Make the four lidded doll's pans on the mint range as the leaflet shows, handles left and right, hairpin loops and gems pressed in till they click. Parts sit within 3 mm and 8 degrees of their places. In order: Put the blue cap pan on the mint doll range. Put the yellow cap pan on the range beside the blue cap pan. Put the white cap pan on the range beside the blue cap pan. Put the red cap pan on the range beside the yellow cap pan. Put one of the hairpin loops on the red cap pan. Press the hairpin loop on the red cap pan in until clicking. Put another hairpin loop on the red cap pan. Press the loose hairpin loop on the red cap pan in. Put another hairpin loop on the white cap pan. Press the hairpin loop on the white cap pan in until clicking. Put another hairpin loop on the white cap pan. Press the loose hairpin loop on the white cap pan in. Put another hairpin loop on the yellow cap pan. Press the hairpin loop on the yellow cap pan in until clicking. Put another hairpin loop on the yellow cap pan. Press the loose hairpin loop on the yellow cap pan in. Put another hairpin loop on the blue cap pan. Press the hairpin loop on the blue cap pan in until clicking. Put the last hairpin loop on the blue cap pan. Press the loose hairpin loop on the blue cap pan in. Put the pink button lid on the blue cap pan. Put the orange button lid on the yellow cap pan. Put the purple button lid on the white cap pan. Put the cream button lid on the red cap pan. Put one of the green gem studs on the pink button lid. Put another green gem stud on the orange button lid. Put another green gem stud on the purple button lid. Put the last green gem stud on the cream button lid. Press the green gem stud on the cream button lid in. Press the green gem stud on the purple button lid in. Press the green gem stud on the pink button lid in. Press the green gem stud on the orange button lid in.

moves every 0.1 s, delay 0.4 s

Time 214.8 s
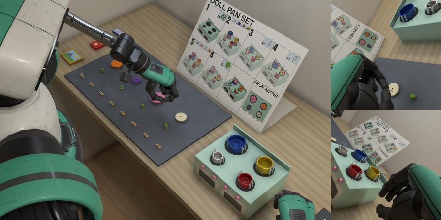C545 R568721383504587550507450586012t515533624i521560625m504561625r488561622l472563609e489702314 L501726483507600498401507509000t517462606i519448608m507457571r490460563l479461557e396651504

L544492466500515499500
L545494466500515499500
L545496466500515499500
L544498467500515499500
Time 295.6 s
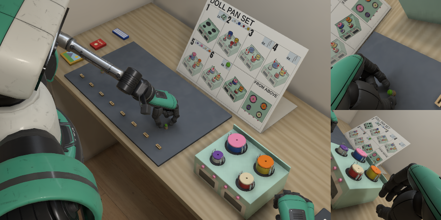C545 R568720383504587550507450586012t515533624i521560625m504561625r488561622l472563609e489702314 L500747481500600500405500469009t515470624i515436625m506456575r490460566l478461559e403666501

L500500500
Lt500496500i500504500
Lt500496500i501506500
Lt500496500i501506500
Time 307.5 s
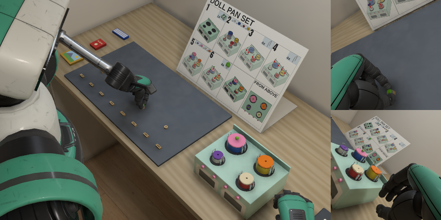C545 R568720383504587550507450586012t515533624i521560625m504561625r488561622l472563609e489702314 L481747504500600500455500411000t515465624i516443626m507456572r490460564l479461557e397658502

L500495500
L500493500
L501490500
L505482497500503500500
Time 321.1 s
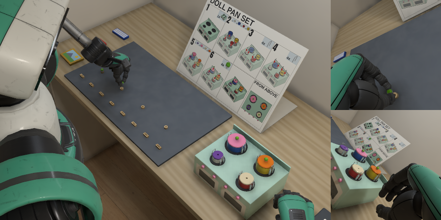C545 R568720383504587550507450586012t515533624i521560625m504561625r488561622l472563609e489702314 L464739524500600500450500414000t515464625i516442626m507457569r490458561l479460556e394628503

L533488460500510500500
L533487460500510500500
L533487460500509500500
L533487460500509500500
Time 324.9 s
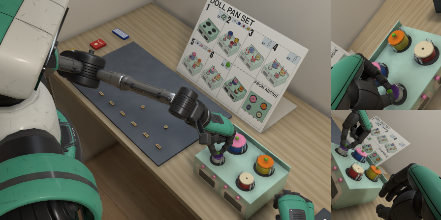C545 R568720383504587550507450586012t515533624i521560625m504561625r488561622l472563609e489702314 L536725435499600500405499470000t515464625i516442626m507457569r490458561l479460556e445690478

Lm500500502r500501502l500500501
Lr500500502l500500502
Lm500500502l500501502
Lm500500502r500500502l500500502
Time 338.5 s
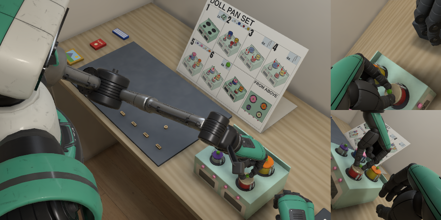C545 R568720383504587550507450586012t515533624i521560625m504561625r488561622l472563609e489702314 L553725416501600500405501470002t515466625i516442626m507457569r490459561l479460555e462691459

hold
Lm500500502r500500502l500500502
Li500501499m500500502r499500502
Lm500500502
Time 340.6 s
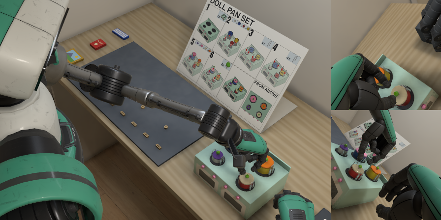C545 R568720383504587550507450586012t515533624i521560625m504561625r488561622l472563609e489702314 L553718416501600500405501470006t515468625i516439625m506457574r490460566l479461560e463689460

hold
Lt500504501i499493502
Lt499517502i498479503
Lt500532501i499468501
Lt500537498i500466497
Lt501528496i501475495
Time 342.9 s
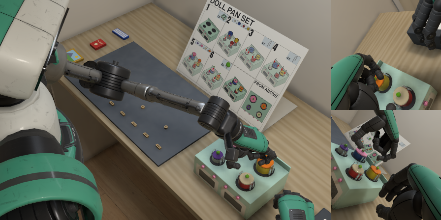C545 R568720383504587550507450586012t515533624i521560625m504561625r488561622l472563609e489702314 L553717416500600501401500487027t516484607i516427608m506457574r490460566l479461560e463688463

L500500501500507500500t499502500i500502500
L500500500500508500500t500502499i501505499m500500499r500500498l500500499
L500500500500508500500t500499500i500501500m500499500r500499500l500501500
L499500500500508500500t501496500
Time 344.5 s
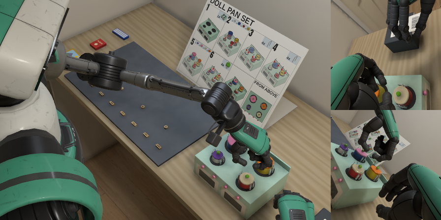C545 R568720383504587550507450586012t515533624i521560625m504561625r488561622l472563609e489702314 L553717416500600500405500532005t518467606i518439608m506456575r490460566l479460560e461685470

L499500500500508500500
L499500500500507500500
L500500500500507500500
L500500500500508500500
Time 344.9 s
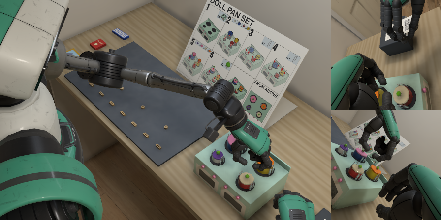C545 R568720383504587550507450586012t515533624i521560625m504561625r488561622l472563609e489702314 L553717416500600500410500543004t518467606i518439608m506456575r490460566l479460560e461684471

L500500500500508500500
L500500500500507500500
L500500500500507500500
L500499500500508500500
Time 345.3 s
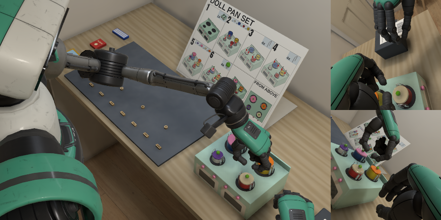C545 R568720383504587550507450586012t515533624i521560625m504561625r488561622l472563609e489702314 L553717416500600500415500553004t518467606i518439608m506456575r490459566l478461560e461683471

L500500500500508500500
L500500500500507500500
L500500500500507500500
L500500501500507500500
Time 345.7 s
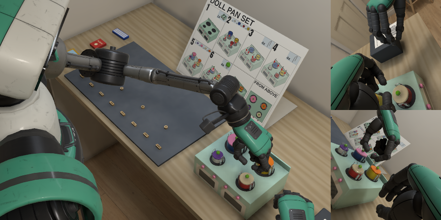C545 R568720383504587550507450586012t515533624i521560625m504561625r488561622l472563609e489702314 L553718416500600500423500564004t518467606i518439608m506456575r490459566l478461560e463682471

L499500501500507500500
L499499500500505500500
L500500500500503500500
L500500500
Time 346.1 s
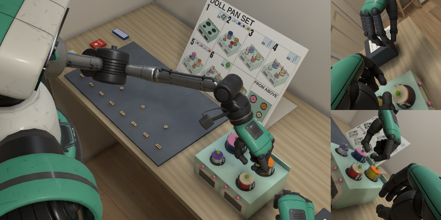C545 R568720383504587550507450586012t515533624i521560625m504561625r488561622l472563609e489702314 L553718416500600500431500572004t518467606i518439608m506456575r490459566l478461560e464681471

hold
hold
hold
L500504500t500496500i500505500
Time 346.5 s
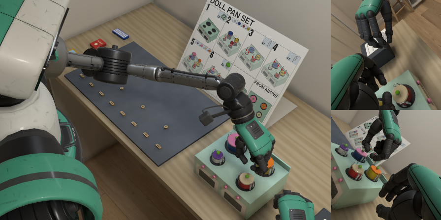C545 R568720383504587550507450586012t515533624i521560625m504561625r488561622l472563609e489702314 L553718416500600500435500576004t518467606i518439608m506456575r490459566l478461560e464681470

L500508500
L499511500e498501501
L499512500t500498500i501505500
L500512501i501505500
L500510500t500498500i501505500
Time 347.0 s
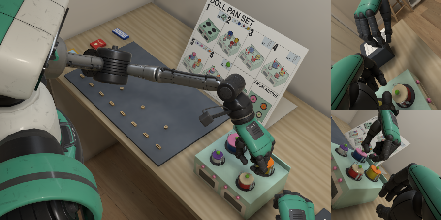C545 R568720383504587550507450586012t515533624i521560625m504561625r488561622l472563609e489702314 L553719416500600500436500576001t518465606i518441608m506456574r490459566l478461560e464681470

L500505500t500498500
Lt500496500i500502500
L500500500t500496500
Lt500500499i500502499
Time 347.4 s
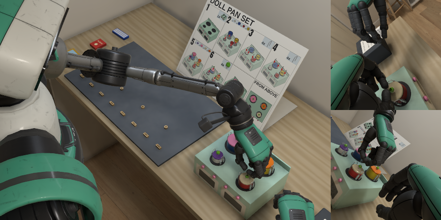C545 R568720383504587550507450586012t515533624i521560625m504561625r488561622l472563609e489702314 L553724416500600500436500576000t518462606i519447608m506457574r490459566l478461560e463682470

Lt500498498i500504498m500500498r500500498l500499499
Lm500500497r500500497l501499498
Lm500500497l501500497
L500502501m500500497r500500497l501500497
L500505501m500500497
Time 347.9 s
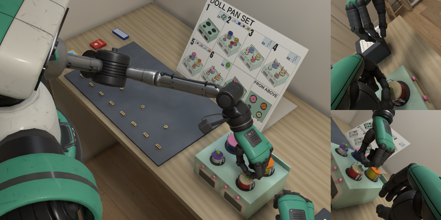C545 R568720383504587550507450586012t515533624i521560625m504561625r488561622l472563609e489702314 L553725416500600500436500576000t517461606i519449608m506457574r490459566l478461560e463682470

L500506501r499499498
L500505501l500499499
L500504501m500500499
L500505501r500500499
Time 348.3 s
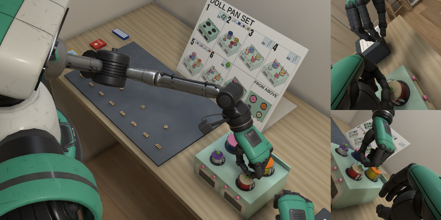C545 R568720383504587550507450586012t515533624i521560625m504561625r488561622l472563609e489702314 L553726417500600500436500576000t517460606i519449608m506456570r490460562l479461556e463683469

L500507501i500501499
L500509502t500498499
L500511503
L499512503
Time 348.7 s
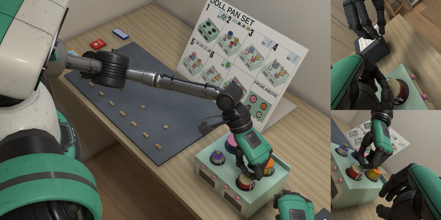C545 R568720383504587550507450586012t515533624i521560625m504561625r488561622l472563609e489702314 L553727417500600500436500577000t517460606i519450607m506456569r490459561l479460555e463683469

L499511503t500499500i500501501
hold
hold
L499505502i500500501
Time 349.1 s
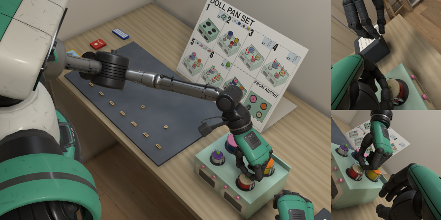C545 R568720383504587550507450586012t515533624i521560625m504561625r488561622l472563609e489702314 L554728417501600499436501577000t517460605i520449606m506456568r490459561l479460555e463683469

L499498501
L499488502
L496480504
L489482512
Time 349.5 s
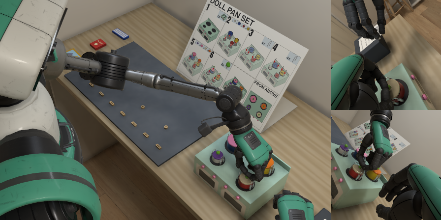C545 R568720383504587550507450586012t515533624i521560625m504561625r488561622l472563609e489702314 L554728417501600499436501577000t517461605i520449605m506456568r490459561l479460555e463683469

L481491522
L474498531i500502500
L471500535
L474503532
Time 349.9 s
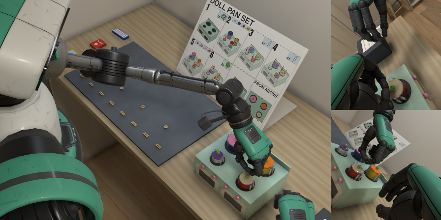C545 R568721383504587550507450586012t515533624i521560625m504561625r488561622l472563609e489702314 L552722418500600500436500576000t517461606i519448607m506456568r490459561l479460555e463682471

L479505525
L488509514
L495511505
L499509501
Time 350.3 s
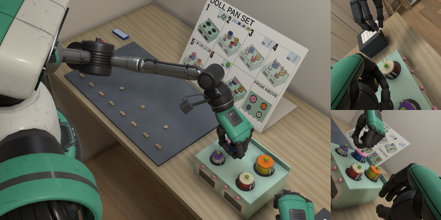C545 R568720384504587550507450586012t515533624i521560625m504561625r488561622l472563609e489702314 L540722433501600500436500576000t517461606i519449608m506456568r490459561l479460555e449683483

L500503501
hold
hold
Lt501498499
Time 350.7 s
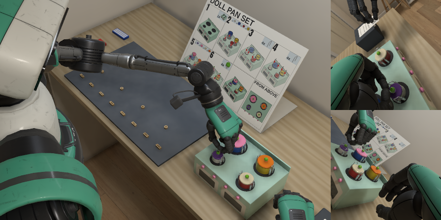C545 R568720383504587550507450586012t515533624i521560625m504561625r488561622l472563609e489702314 L536725437500600500436500577000t517461606i519449608m506456568r490459561l479460555e445683485

hold
L499502499
L498504499
L498505500
L499505501
L500505501
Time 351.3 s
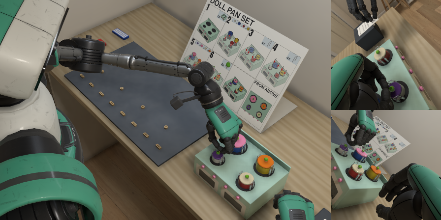C545 R568720383504587550507450586012t515533624i521560625m504561625r488561622l472563609e489702314 L536726437500600500436500577000t518461606i519449608m506456568r490459561l479460555e445683485

L500505501
L500507501
L499509502
L499511503
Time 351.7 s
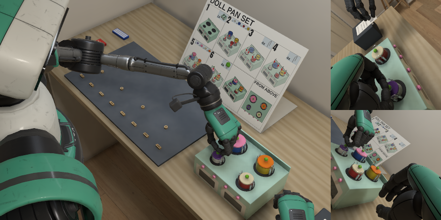C545 R568720383504587550507450586012t515533624i521560625m504561625r488561622l472563609e489702314 L536728437500600500436500577000t518461606i519449607m506456568r490459561l479460555e444684485

L499512503
hold
Lt500498500
hold
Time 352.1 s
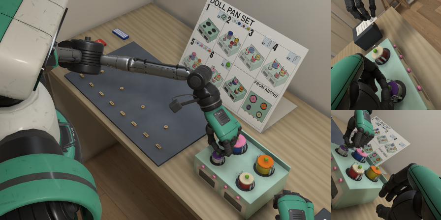C545 R568720383504587550507450586012t515533624i521560625m504561625r488561622l472563609e489702314 L536728437501600499436501577000t518461605i520450605m506456568r490459561l479460555e444684484

Li500500502
Lt500499500
L498506502
L499500501
L500491501e502494504
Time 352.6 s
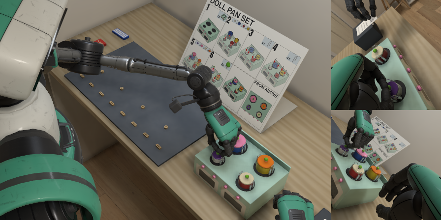C545 R568720383504587550507450586012t515533624i521560625m504561625r488561622l472563609e489702314 L536728437501600499436501577000t518461605i520450605m506456568r490459561l479460555e444684484

L501483502
L507481506i500501499
L514487512
L522493518
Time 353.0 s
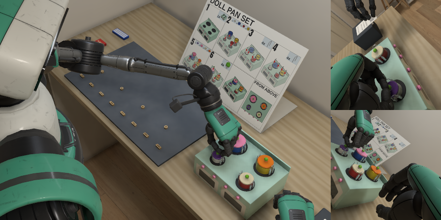C545 R568721383504587550507450586012t515533624i521560625m504561625r488561622l472563609e489702314 L536728437500600500436500577000t518461605i520449607m506456568r490459561l479460555e444684485

L526498522t500498500
L524501520
L518503516
L510506509t500498499
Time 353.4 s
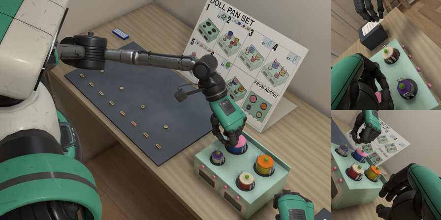C545 R568720383504587550507450586012t515533624i521560625m504561625r488561622l472563609e489702314 L540721441500600500436500577000t518461606i519449607m506456568r490459561l479460555e447681485

L504508504
L501507501
hold
hold
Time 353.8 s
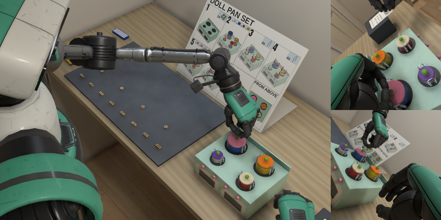C545 R568720383504587550507450586012t515533624i521560625m504561625r488561622l472563609e489702314 L550723449500600500436500577000t517461606i519449607m506456568r490459561l479460555e455679482

hold
L500502500
L500504501i500502499
L500505501
L500504500
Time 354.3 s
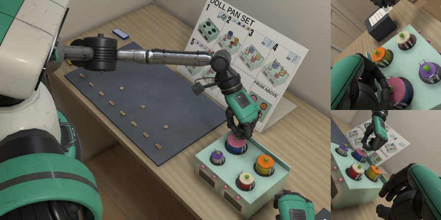C545 R568720383504587550507450586012t515533624i521560625m504561625r488561622l472563609e489702314 L550724449500600500436500577000t517460606i519449607m506456568r490459561l479460555e455679481

L500504500
L500505501
L499507501i500501500
L499509502
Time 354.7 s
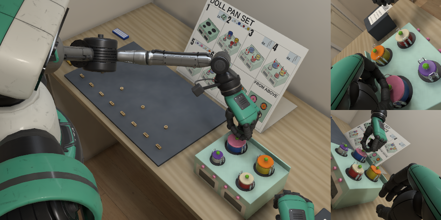C545 R568720383504587550507450586012t515533624i521560625m504561625r488561622l472563609e489702314 L551726449500600500436500577000t517460606i519449607m506456568r490459561l479460555e455680481

L499511502
L499512503
hold
Lt500499500
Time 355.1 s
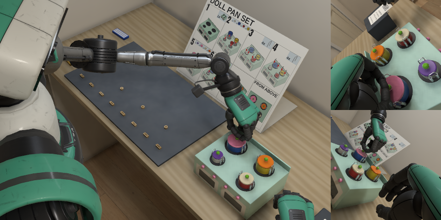C545 R568720383504587550507450586012t515533624i521560625m504561625r488561622l472563609e489702314 L551727449501600499436501577000t517461605i520449606m506456568r490459561l479460555e455680480

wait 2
L498505501
L499498500
L501488499
L503480495
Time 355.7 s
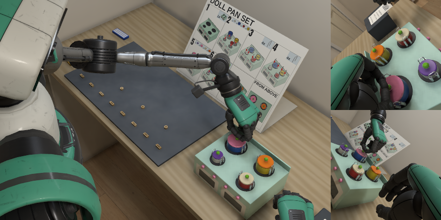C545 R568720383504587550507450586012t515533624i521560625m504561625r488561622l472563609e489702314 L551727449501600499436501577000t517461605i520449605m506456568r490459561l479460555e455680480

L510482487
L517491478
L525497470
L529499465
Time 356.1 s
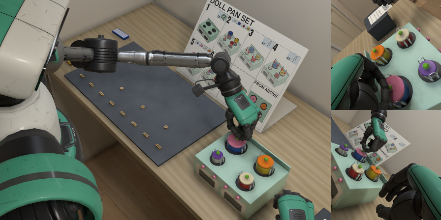C545 R568721384504587550507450586012t515533624i521560625m504561625r488561622l472563609e489702314 L551725449500600500436500577000t517461605i519449607m506456568r490459561l479460555e455680481

L527500468
L521501475t501498500
L512505485
L505509493
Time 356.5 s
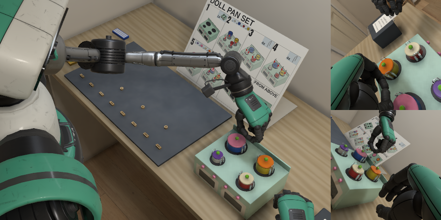C545 R568720383504587550507450586012t515533624i521560625m504561625r488561622l472563609e489702314 L558720440500600500436500577000t517461606i519449607m506456568r490459561l479460555e463677475

L501507498t500498499
hold
hold
L500502501
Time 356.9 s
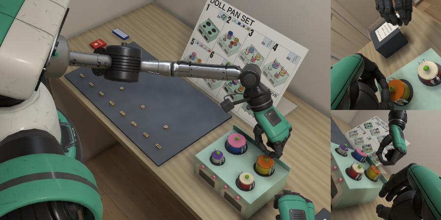C545 R568720383504587550507450586012t515533624i521560625m504561625r488561622l472563609e489702314 L567722429500600500436500577000t518461606i519449607m506456568r490459561l479460555e472675464

L501505502
L501505502
L500504501
L500505501
